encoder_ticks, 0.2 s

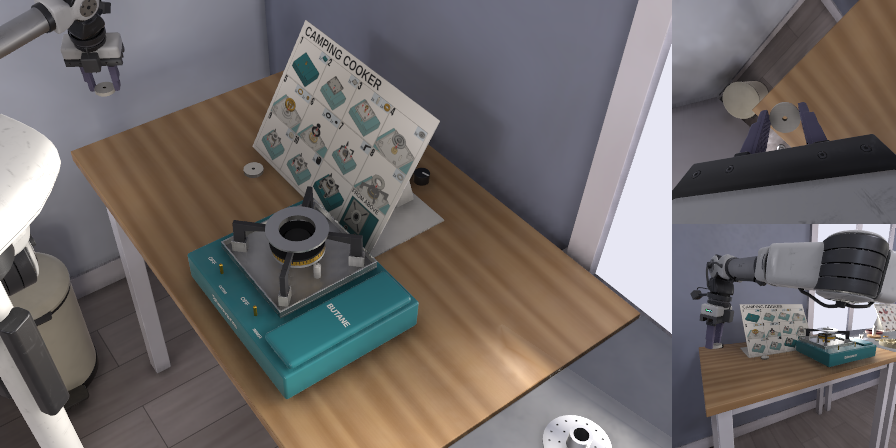R joints -63 96 86 81 93 87 136, 824 249 160, 19 10 -98, 44 -90 -1, 40. Torso joints 598. Base. Camera -259 -730 1089, 66 28 -70, 39 -92 -1
1326,3145,3021,2968,3108,3036,3597,40,598,0,0,2048

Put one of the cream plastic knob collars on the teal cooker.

1287,3149,3009,3109,3096,3041,3538,30,597,0,0,2048
